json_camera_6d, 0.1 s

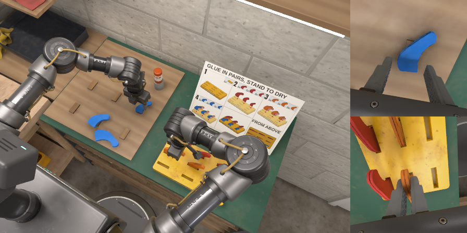R 15 145 1035, -1 45 90, -47 79 -40, 9. L -168 -56 1203, -1 44 90, 88 42 -20, 52. Base. Camera 1116, 1 -44 -90
{"right": {"position": [0.015, 0.145, 1.035], "rotation": [0.883, 0.425, -0.202, -0.470, 0.788, -0.397], "gripper": 0.009}, "left": {"position": [-0.168, -0.056, 1.203], "rotation": [0.469, -0.789, 0.397, 0.883, 0.425, -0.200], "gripper": 0.052}, "base": [0.000, 0.000, 0.000]}

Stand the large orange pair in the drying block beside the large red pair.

{"right": {"position": [0.016, 0.152, 1.050], "rotation": [0.882, 0.425, -0.202, -0.470, 0.788, -0.397], "gripper": 0.008}, "left": {"position": [-0.168, -0.046, 1.224], "rotation": [0.469, -0.790, 0.395, 0.883, 0.424, -0.199], "gripper": 0.052}, "base": [0.000, 0.000, 0.000]}
